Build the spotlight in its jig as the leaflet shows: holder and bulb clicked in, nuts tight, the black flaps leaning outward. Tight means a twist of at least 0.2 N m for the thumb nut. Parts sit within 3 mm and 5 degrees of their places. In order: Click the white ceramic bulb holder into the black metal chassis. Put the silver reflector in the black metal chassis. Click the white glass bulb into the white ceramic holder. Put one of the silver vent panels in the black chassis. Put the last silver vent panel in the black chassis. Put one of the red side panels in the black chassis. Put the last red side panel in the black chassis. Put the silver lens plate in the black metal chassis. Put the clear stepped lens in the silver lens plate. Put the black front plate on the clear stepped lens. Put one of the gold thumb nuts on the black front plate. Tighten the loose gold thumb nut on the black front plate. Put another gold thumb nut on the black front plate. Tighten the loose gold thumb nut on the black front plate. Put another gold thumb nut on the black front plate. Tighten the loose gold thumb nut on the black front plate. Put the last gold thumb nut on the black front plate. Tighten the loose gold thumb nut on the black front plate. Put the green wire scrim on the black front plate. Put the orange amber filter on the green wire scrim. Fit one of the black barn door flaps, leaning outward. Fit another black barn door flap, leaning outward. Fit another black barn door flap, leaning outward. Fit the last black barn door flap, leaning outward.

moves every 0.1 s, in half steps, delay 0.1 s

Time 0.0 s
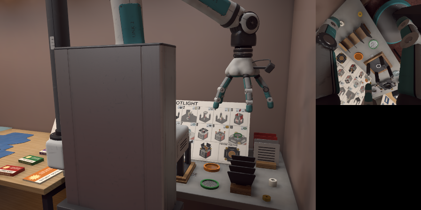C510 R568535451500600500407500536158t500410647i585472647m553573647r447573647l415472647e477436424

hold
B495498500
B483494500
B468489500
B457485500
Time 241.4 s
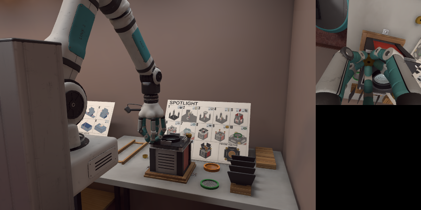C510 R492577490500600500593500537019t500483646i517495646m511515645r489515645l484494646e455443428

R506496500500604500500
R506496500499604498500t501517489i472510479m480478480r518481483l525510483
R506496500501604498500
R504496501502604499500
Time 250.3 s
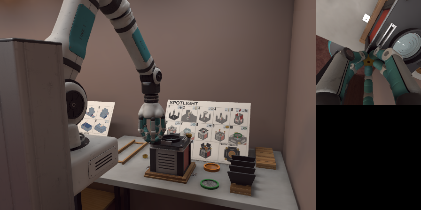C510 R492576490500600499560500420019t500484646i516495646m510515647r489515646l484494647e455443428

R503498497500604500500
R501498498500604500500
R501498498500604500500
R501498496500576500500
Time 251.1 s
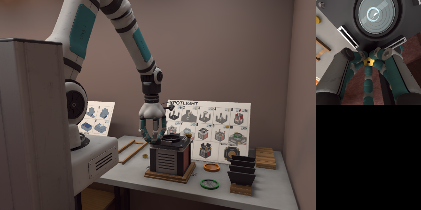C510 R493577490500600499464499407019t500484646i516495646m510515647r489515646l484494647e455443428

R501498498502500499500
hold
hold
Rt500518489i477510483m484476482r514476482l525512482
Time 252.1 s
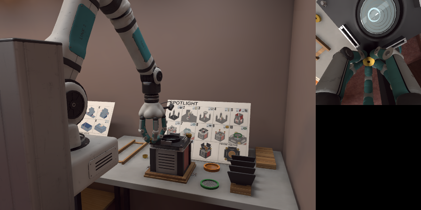C510 R493576490500600500469500405024t500482647i518494647m511517648r488517647l482493647e455443428

R501498496500412500500t500494499i505498499m504503499r497504499l494499499
R501498498500398500500t500493500i506498500r497504500
R501498498500394500500i504498501m502502500r498502501
R499498498500394500500t500499501i501499501r500500501l499500500
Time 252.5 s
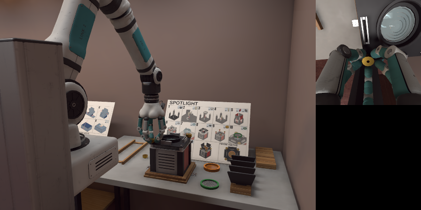C510 R493576490500600500525500403031t500477646i522493646m514519646r486520646l478493646e455443428

R499498498500396500500r501499500
R501498498500396500500
R501498498500394500500
R501498496500394500500
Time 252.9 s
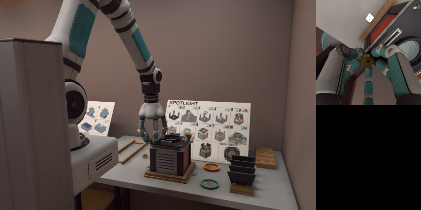C510 R493576490500600500586499448033t500476647i523492647m515520647r486520647l477492646e455443428

R499498496500394500500
R499498498500396500500
R499498498500396500500
R501500498500394500500
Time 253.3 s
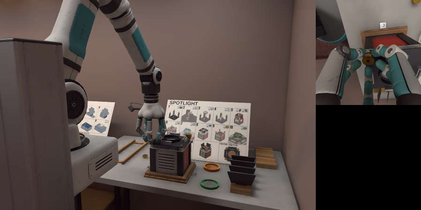C510 R493576490501600500597499524033t500476647i523492647m515520647r486520647l477492646e455442428

R501500498500394500500
R499498498500396500500
R499498498498396501500
R499498496498394501500
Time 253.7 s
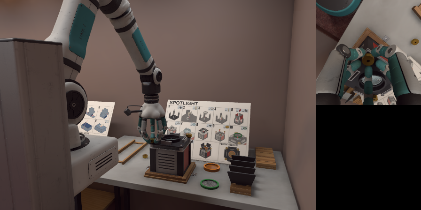C510 R493576490500600501553499585033t500476647i523492647m515520647r486520647l477492646e455442427

R501498498500394500500
R501498498500396500500
R501498498500396500500
R499498496500394500500
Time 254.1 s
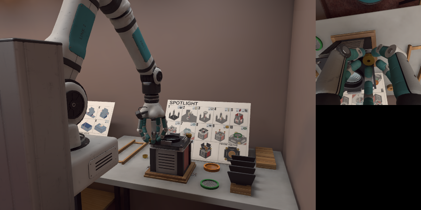C510 R493576490500600500478500598033t500476647i523492647m515520647r486520647l477492646e455443428

R499498496500394500500
R499498498500394500500
R501500498500396500500
R501500498500396500500
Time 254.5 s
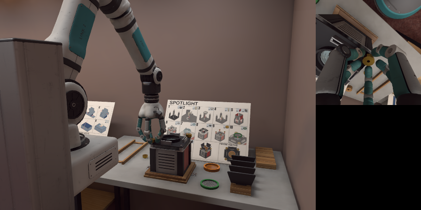C510 R493576490500600500416500554033t500476647i523492647m515520647r486520647l477492646e455442428

R499498498500394500500
R499498498500394500500
R499498496500396500500
R501498496500396500500
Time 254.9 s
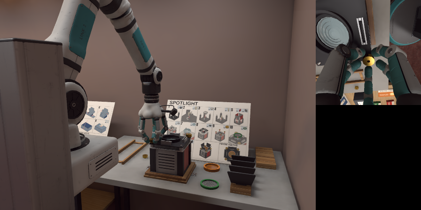C510 R493576490500600499405500470033t500476647i523492647m515520647r486520647l477492646e455443428

R501498498500404500500
R499498498500442500500
R499498498500480500500
hold
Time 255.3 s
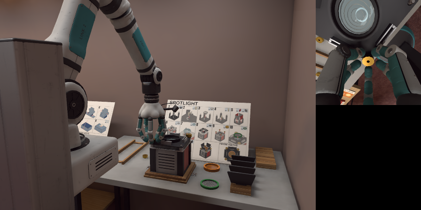C510 R493576490500600499434499425033t500476647i523492647m515520647r486520647l477492646e455443428

hold
Rt500503500i498501500m499498500r501498500l501500500
Rt500506500i495502500m497496500r503496500l504501500
R499500498502504499500m497496500r503496500
R499500498502506499500t500506500i495502500m497496500r503496500l504501500
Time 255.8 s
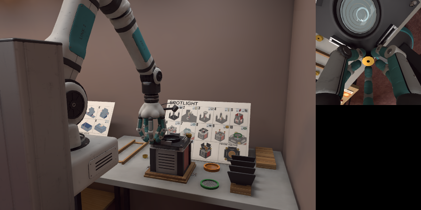C510 R493576490500600499434500425026t500480647i520493647m513518647r487518647l479493646e455443428

R501498496500514500500t500501500i495502500m497496500r503496500l504502500
R501498496500528500500i500500499m499499499r500499499l504502500
R499498498500558500500t500506497i494502497m496495497r504495497l504501498
R499500498501588502500t500515493i484506490m490487491r510485490l515504491
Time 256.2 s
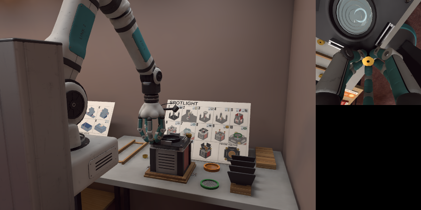C510 R493576490500600500426500433023t500481648i518494648m512515647r489516648l481494647e455442428

R501500498501602502500t500521488i474510483m484479483r516477483l525507483
R499498496500606500500t500523486i471511480m482476480r517475480l527508481
R499498496500606500500i473510481r517474480l526508482
R499496498500606500500
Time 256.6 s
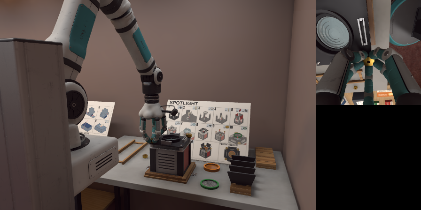C510 R493577490500600500400500496019t500484647i516494646m510515646r490516646l483494646e455443428

R499496498500606500500i474511481
R499498498500604500500
R499496498500604500500
R500496500500606500500
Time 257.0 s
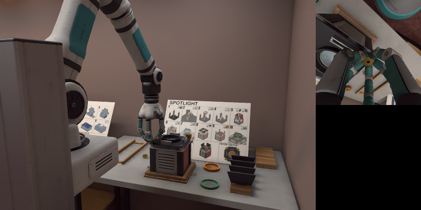C510 R493577490500600500426500567019t500484647i516494646m510515646r490516646l483494645e455443428

R502498499500606500500
R502496499502606499500
R502496499502606499500r516474479l525509482
R501496498500604500500
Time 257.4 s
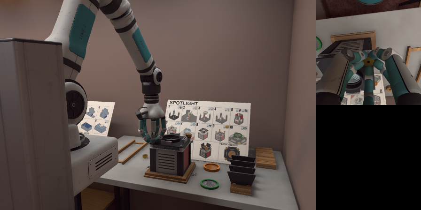C510 R492577490500600500495500600019t500484647i516494646m510515646r490515646l483494645e455443428

R502496499500604500500
R501498498500606500500
R503496497502606499500
R503496497502606499500i474512481m484475480r515474479
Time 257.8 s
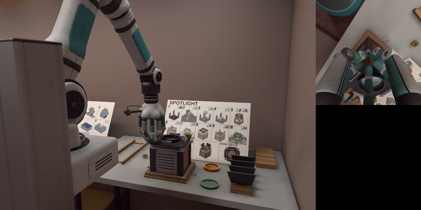C510 R492577490500600500566500575019t500484647i516494646m510515646r490515646l483494645e455443428

R503496497500606500500
R503496497500606500500
R503498497500604500500
R503496497500604500500
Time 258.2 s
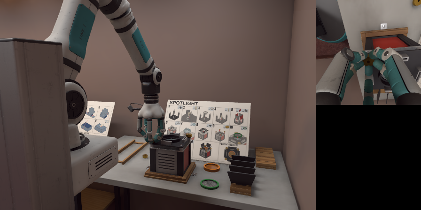C510 R492577490500600500600500506019t500483647i516494646m511514646r490515646l483494645e455443428

R503496495500606500500
R503498495500606500500
R501496496500606500500
R501496496500606500500i474513481m484476481r515474480
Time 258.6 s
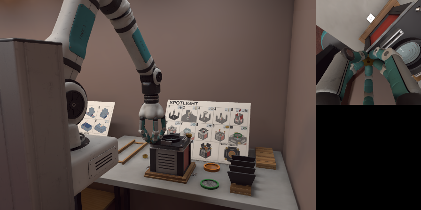C510 R492577490500600500576500435019t500483647i516494646m511514646r490515646l483494645e455443428

R501498496500606500500
R501496496500606500500
R501496496500604500500
R501498496500594500500
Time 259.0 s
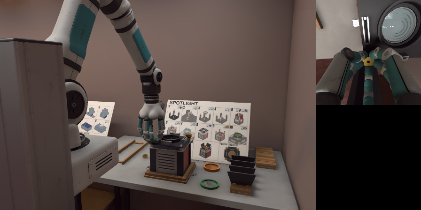C510 R493577490500600500508500400019t500484647i516494646m510515646r490515646l483494645e455443428

R501496496500558500500
R501496496500522500500
hold
hold
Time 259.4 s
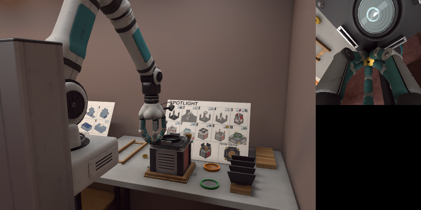C510 R493577490500600500463500407019t500484647i516494646m510515646r489515646l483494645e455443428

Rt500516491i481509488m489482488r511481487l518508488
R499496496500496500500t500505498i494503497m497494497r503494497l506502497
Rt500499500i501500500m500501500r500501500l499500500
R499498496500492500500
R499498496500484500500t500500499m500500499r500500499
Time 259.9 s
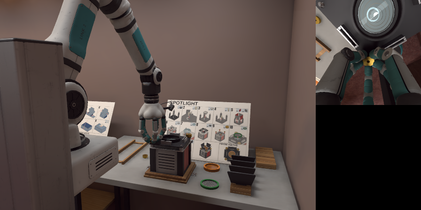C510 R493577490500600500465500406023t500481648i518494647m511516647r488516647l481493646e455442428

R499498498498472501500t500500499i500500499m501500499r500500499l500500499
R501498498498442501500t500498499i502499499m502502499r498503499l498500499
R501498498500412500500t500495499i505499499m504504500r497504500l495499500
R499498496502398499500t500494499i505499500l494499500
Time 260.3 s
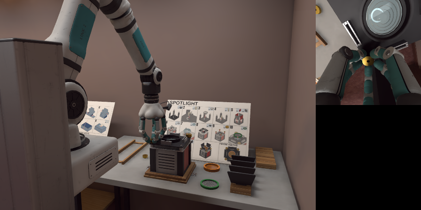C510 R493577490500600499488499401025t500480647i519494646m512517646r488517646l480493646e455443428

R499498498500394500500t500497500i503499501m501502501r499501501l496500501
R499498498500394500500l499500501
R502500499500394500500l501501500
R501500498500396500500t500501500m500499500l502501500
